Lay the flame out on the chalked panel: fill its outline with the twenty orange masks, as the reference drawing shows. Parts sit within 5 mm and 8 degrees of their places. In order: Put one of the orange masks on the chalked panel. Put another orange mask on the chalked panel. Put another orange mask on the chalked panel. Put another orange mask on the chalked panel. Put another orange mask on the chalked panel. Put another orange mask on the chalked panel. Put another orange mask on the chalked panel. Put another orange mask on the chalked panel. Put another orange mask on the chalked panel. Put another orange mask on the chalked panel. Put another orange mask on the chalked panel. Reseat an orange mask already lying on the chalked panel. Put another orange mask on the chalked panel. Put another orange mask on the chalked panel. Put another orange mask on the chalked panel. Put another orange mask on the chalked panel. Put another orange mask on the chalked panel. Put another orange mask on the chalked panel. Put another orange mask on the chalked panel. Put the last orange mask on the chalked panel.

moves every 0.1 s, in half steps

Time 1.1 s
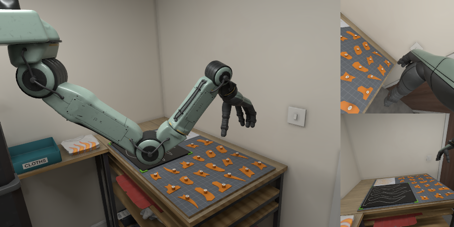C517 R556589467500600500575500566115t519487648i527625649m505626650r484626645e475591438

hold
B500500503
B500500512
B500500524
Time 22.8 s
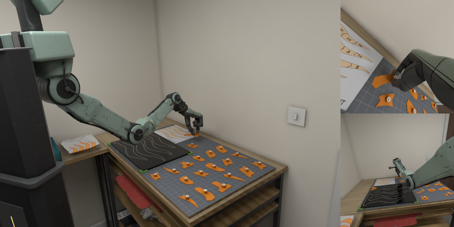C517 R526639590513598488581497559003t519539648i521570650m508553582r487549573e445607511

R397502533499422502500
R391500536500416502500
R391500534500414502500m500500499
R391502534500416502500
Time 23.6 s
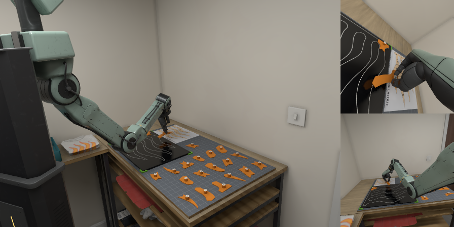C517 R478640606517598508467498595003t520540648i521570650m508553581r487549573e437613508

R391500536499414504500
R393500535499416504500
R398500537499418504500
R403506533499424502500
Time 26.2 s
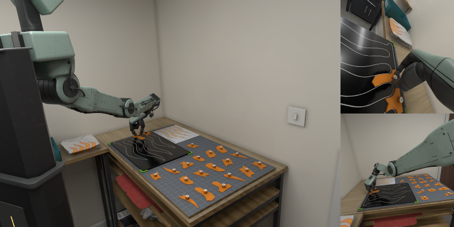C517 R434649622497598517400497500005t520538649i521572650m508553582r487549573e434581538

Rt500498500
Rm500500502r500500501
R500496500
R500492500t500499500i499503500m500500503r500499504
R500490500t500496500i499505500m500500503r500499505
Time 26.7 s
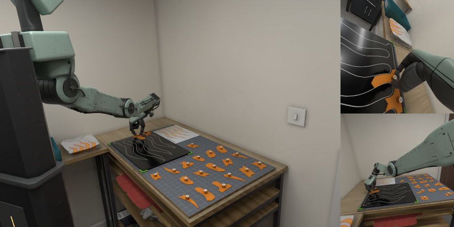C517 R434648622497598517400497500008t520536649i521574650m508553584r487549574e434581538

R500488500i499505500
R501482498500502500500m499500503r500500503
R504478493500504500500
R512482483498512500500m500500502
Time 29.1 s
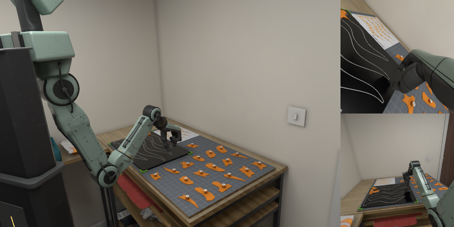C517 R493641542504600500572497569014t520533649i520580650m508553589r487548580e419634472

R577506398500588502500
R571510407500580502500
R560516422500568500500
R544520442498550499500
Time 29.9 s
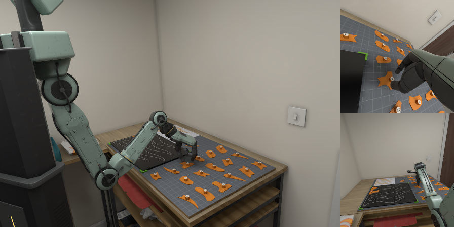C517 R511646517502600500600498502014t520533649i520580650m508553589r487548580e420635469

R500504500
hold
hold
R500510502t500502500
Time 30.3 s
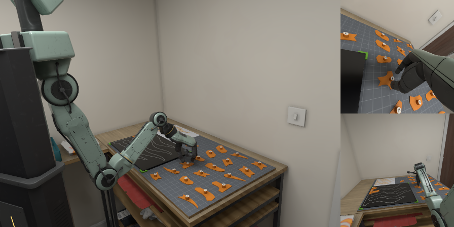C517 R511647517503600500600497502014t520533649i520580650m508553589r487548580e419635469

R501518504t500504500i500497500
R501518504t500504500
R500514502t500505500i501495500
R500510500t500504500
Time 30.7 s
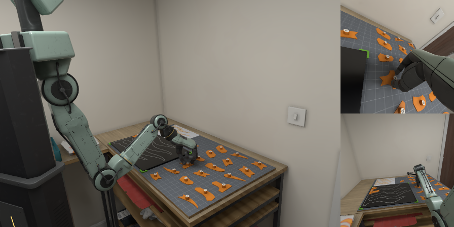C517 R511651518502600500600498502007t520538649i521576650m508553589r487548580e418635468

R500506498t499504500i500496500
Rt500499500i500497500
R500500500i500497500
Rt500498500i501496500
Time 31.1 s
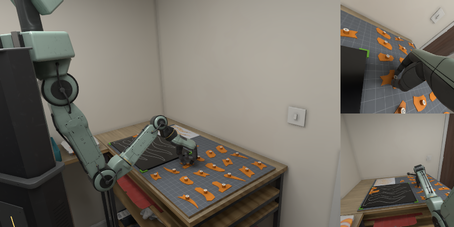C517 R511651518503600500600497502005t520538649i521572650m508553589r487548580e418635468

Rt500504499i500499499r500500499
Rt500506499i500498499m500499496r500500497
Ri500498499r500500496
hold
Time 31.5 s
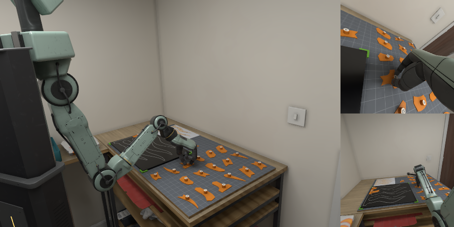C517 R511651518503600500600497502002t520540648i521572650m508552586r487548577e418635468

Ri500496499m500500496r500500497
Rm500500496r500501497
Rr500501497
hold
hold
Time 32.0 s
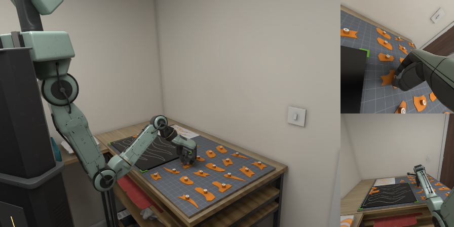C517 R511651518503600500600497502002t519540649i521571649m508552582r487549573e418635468

R500492500m500501499r500501499
R498480500
R497468503500498500500
R492460508500492500500
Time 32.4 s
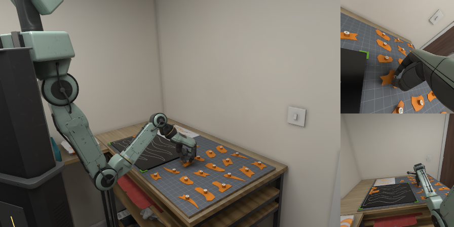C517 R511647518503600500600497503003t519540649i521571649m508553581r487550572e419635469

R477460524500478500500
R459464545500462500500
R438476566500442500500
R421490582500426502500
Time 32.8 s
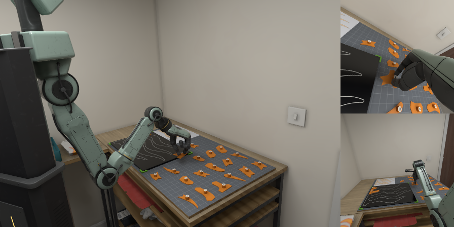C517 R504640525503600500597497524003t519540649i521571649m508553581r487550572e419635470

R412498591500418502500
R411500595500416502500
R410500595502414501500
R410500595502414501500
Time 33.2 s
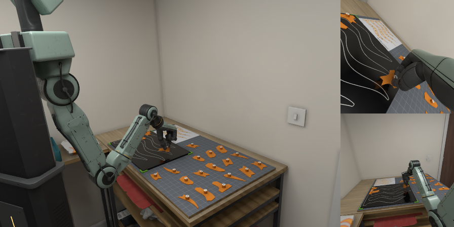C517 R482640548502600501558498582002t519540648i521571649m508553581r487550572e418634472

R411500595502414501500
R410500595501414504500
R410500595501414504500
R410500595501414504500
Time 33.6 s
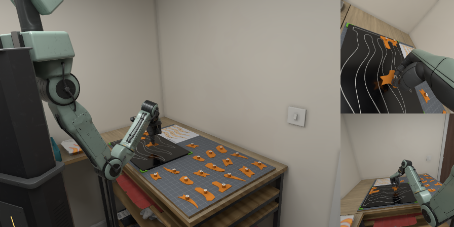C517 R463640569501600501496499600002t519540648i521571649m508553581r487550572e423631483

R410500595503416503500
R410500595502416501500
R414500588500420502500
R421500582500426502500
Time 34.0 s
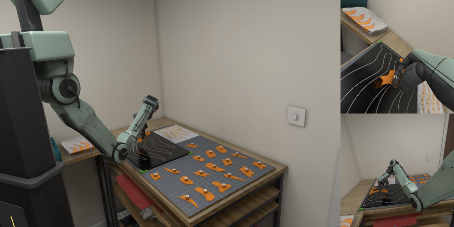C517 R443640589499600501438499578002t519540648i521571649m508553581r487550572e427621502

R429500574501434504500
R439504564500444502500
R446506558502450501500
R448508551502452501500
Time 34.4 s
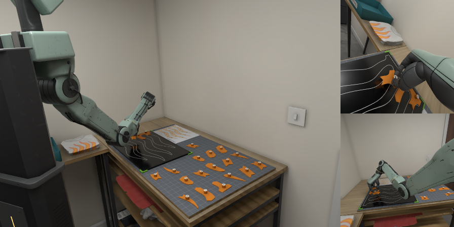C517 R430641602498600500412498547002t519540648i521571649m508553581r487550572e427608520

R455512546500460500500
R462516540500466500500
R467516535502470500500
R477520524502478500500
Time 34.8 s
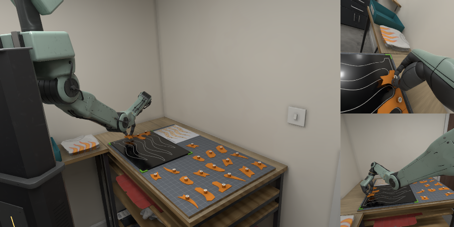C517 R421644612498600500402498518002t519540648i521571649m508553581r487550572e425595532

R486522511500488500500
R497518503
R500510502
R502508500
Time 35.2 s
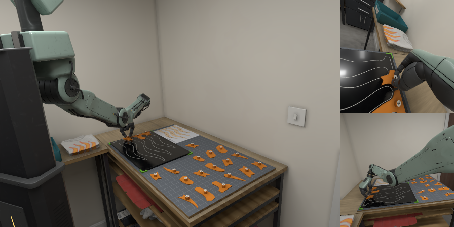C517 R418648614498600499401498510002t519541648i521571649m508553581r487550572e424592535

R500506500502500501500
hold
hold
R502500501
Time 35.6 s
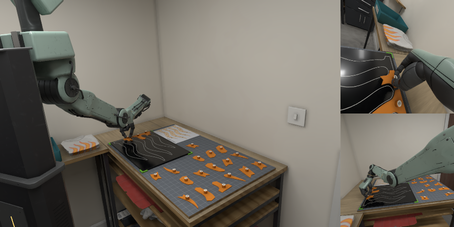C517 R418649614497600500401497510002t519541648i521571649m508553581r487550572e424592535

R505500503500498500500i500498499
Rt500501500i500499500
Rt500499500i500501500
hold
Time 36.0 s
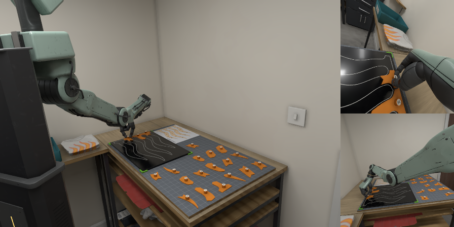C517 R419649615497600500400497509003t519540649i521572650m508553581r487550572e425591535

Rt500498500i500501500
Ri500501500
Rt500498500i500501500
R500498500
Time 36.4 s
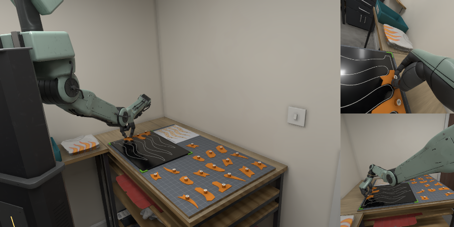C517 R419649615497600500400497509005t519539648i521573650m508553581r487550572e425591535

R500494500t500498500
R500490500t500495500i499505500m500500502r500499503
R502486500i499506500m500498504r500499505
R503482497500502500500m500498505r500499506
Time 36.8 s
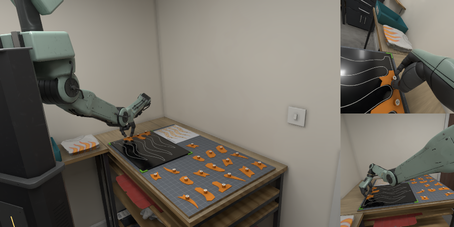C517 R419647615497600501400497509011t519534649i521576649m508553583r487549575e425591535

R506478492500506500500m500499504r500499504
R518478479500514500500m500500503r500499503
R529480466500522500500i499501500m500501502
R535488455498530500500m500501502
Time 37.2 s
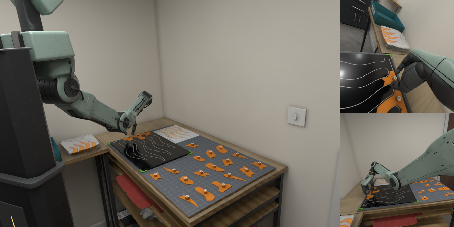C517 R423642611498600501402497519013t519533648i520579650m508552588r487548579e426598529

R541494449498536500500m500501502
R546498444500538500500
R552500441500542500500
R558500433498548500500
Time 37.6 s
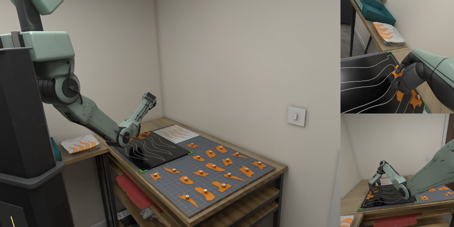C517 R433641599498600502412497547014t519533648i520580650m508552589r487548579e428612515

R566500423498554500500
R572502415500558500500
R577502408500564500500
R578500405498566500500
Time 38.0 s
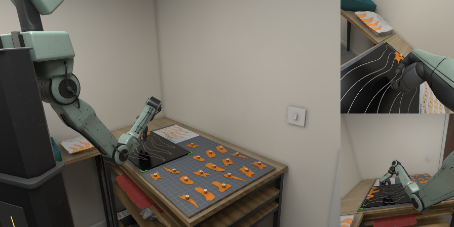C517 R449641580498600503441497581014t519533648i520580650m508552589r487548579e428625495

R581500407498566500500
R581502407498566500500
R581502407498566499500
R581502407498566499500
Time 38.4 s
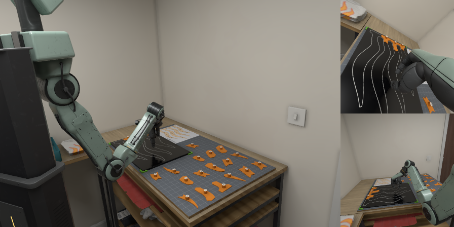C517 R466641559499600503488496599014t519533648i520580650m508552589r487548579e424632478

R580502405498566499500
R581502407498566499500
R581502407498566499500
R581502407498566499500
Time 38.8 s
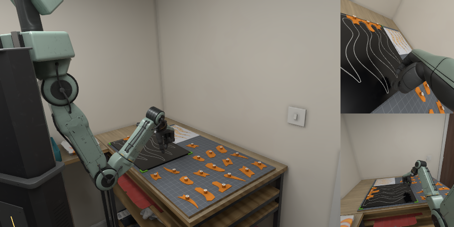C517 R484641539500600503538497592014t519533648i520580650m508552589r487548579e419635468

R581500407498566499500
R581500407498566499500
R580502405498566499500
R582502405498568499500
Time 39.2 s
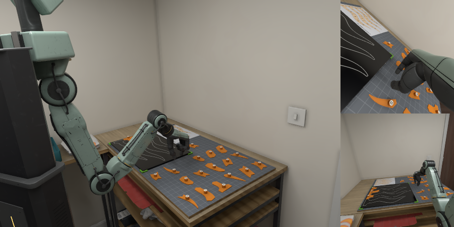C517 R501641518501600503578497562014t519533648i520580650m508552589r487548579e418636463

R583502406498568499500
R581502407496566499500
R581502407496566499500
R583500406498566499500
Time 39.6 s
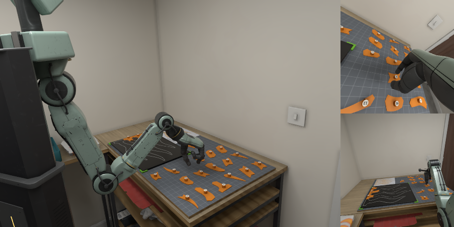C517 R519641497502600502599498516014t519533648i520580650m508552589r487548579e423635463

R583500406498566499500
R581504409496566499500
R578508412496564499500
R568512422498556499500
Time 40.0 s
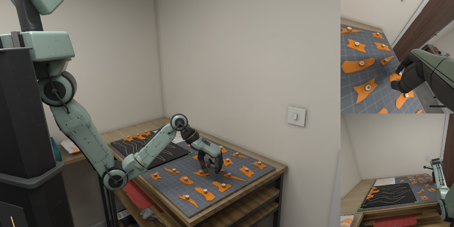C517 R536642476502600500594498466014t519533648i520580650m508552589r487548579e435631463

R555516438498546499500
R535516459498530499500
R518516481498514499500
R507516494498506500500
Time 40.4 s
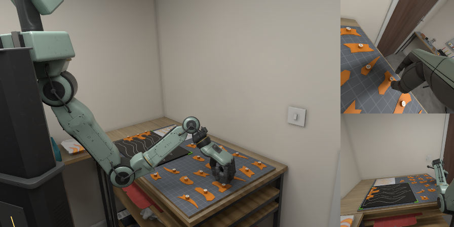C517 R545645466502600500583498445014t519533648i520580650m508552589r487548579e441628463

R502512500498502500500
hold
hold
hold
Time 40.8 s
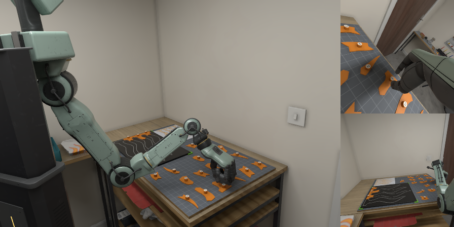C517 R545647466502600499583498444014t519533648i520580650m508552589r487548579e441628463

R501510504t500501500
R503518505t500504500i500497500
R503520503
R500516502t500504500i500496500
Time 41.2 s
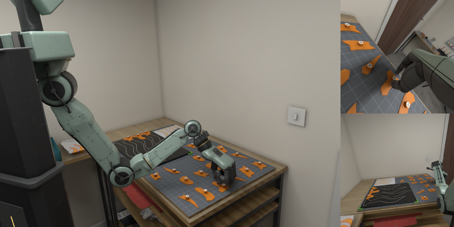C517 R545650467502600499583498444010t519536648i520578650m508552589r487548579e440629463

R498508500t500504500i501494500
R500504500i500497500
Rt500504500i500496500
R500500500t500499500i500497500
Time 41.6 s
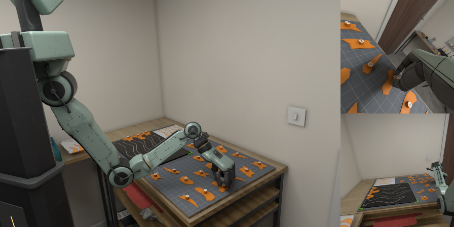C517 R545651467502600499583497444004t519540649i521573650m508553590r487548579e440629463

Ri500496500
Rt500502499i500498499m500500499
Rt501506499m500500496r500500497
R500492500t501507499i500499499r500500496
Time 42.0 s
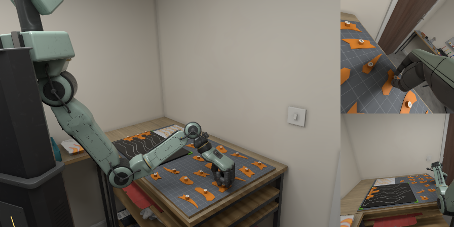C517 R545651467502600499583497444004t519539648i521571650m508553589r487548579e440629463

R500480500m500500496
R497468503t500503499i500496499m500500496r500500497
R492460508500496500500m500500496r500501497
R477460524500484500500m500500497
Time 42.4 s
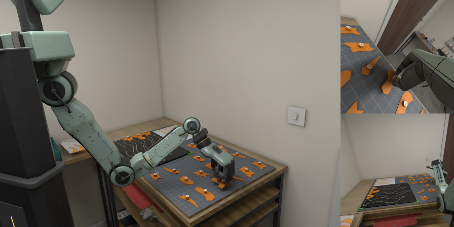C517 R545645468502600499583497445002t519541648i521572650m508553583r487549574e441628464

R458464541500474500500
R438476560500462500500
R423488576500452502500
R413498582500446502500t501504499m500500499r500501499
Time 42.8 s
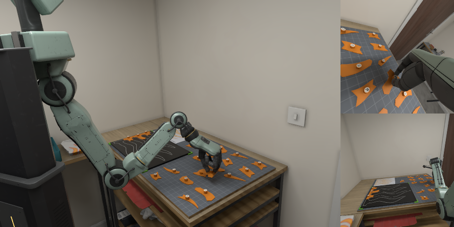C517 R532640480503600499595497470002t519541648i521572650m508553582r487549573e432632464

R412500587502444501500
R412500587502444501500
R412500587500444502500
R414502586500444502500
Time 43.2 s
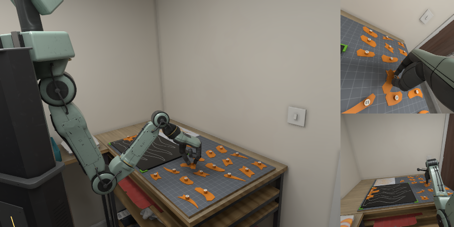C517 R512639499503600500599497512002t519541648i521572650m508553581r487550572e419636463

R414502586502444501500
R412502587502444501500
R410500587500444502500
R412500589501444504500
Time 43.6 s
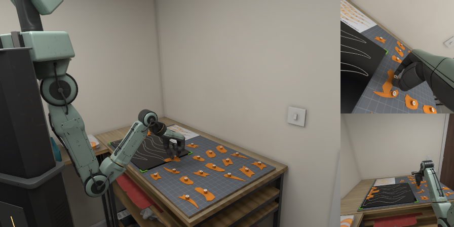C517 R493639518503600501585497552002t520541648i521572650m508553581r487550572e411637462

R412502589503444503500
R412502587502444501500
R412500587500444502500
R412500589501444504500
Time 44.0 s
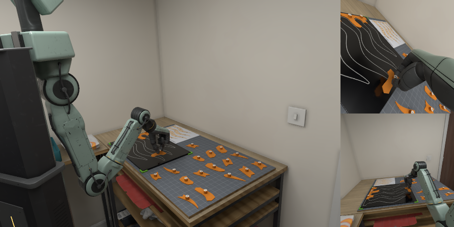C517 R473639537502600501556498583002t520541648i521572650m508553581r487550572e410637464

R412502589503444503500
R412500589502444501500
R412500589500446502500
R412500589501444504500
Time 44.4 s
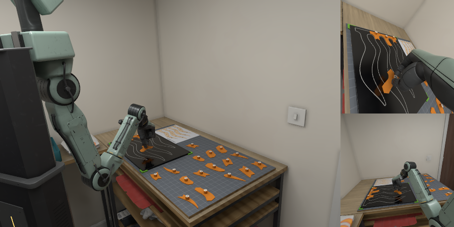C517 R453640557501600501517498599002t520541648i521572650m508553581r487550572e412636471

R412500589503444503500
R412500589502444501500
R412500587500444502500
R412500589500446502500
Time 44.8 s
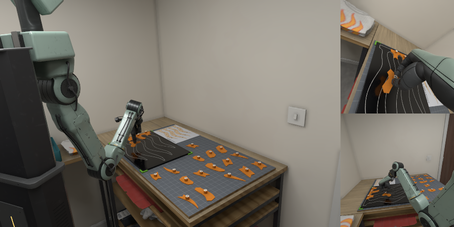C517 R434640576500600501474499597002t520541648i521572650m508553581r487550572e414632485

R410500589502446501500
R412504589503446503500
R415510584501446504500
R427518573500454502500
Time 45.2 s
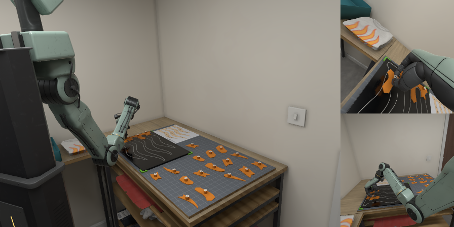C517 R417641593499600501441498581002t520541648i521572650m508553581r487550572e414625502

R442524559502464501500
R463526535502478501500
R484524518502490501500
R495520505
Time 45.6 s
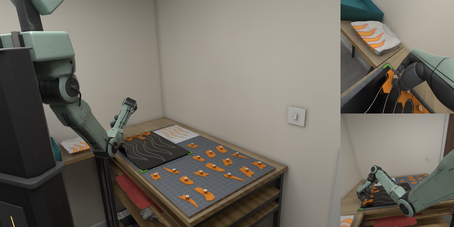C517 R405646603498600501424498564002t520541648i521572650m508553581r487550572e413620509

R500514502
R500510500500500500500
R500506500
R500504500
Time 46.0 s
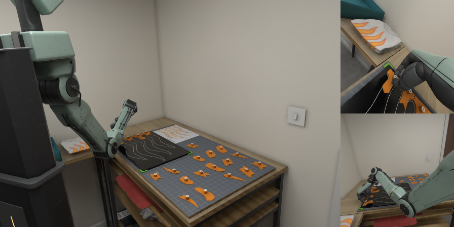C517 R405649604498600501423498564002t520541648i521572650m508553581r487550572e413621509

hold
hold
R506500499500502500500
R508500500t500502500i500498500
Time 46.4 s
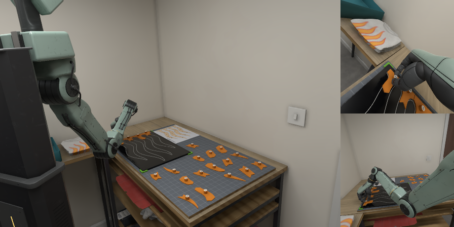C517 R406649603498600501424498565002t520542648i521572650m508553581r487550572e413621509

R506500501500502500500t500501500i500499500
Rt500499500i500500499
Ri500501500
R500502500t500499500i500501500
Rt500499500i500501500
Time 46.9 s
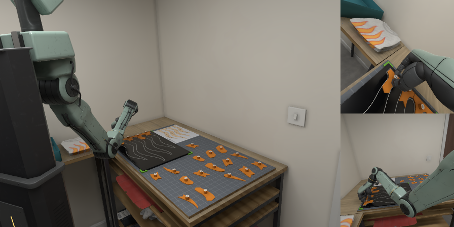C517 R407649604498600501424498565003t519540648i521573650m508553581r487550572e413621509

hold
R500498500t500499500
R500494500t500498500i499501500
R500488500t500494500i499504500m500500501r500500501
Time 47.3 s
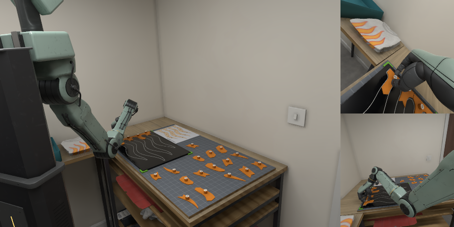C517 R407648604498600501424498565006t519539648i521574649m508553581r487550572e413621509

R500486500i499505500m500500503r500499504
R501482498500502500500r500498505
R509478494500506500500t500498500m500500503r500499505
R527476485500520500500i500501500m500500503r500499504
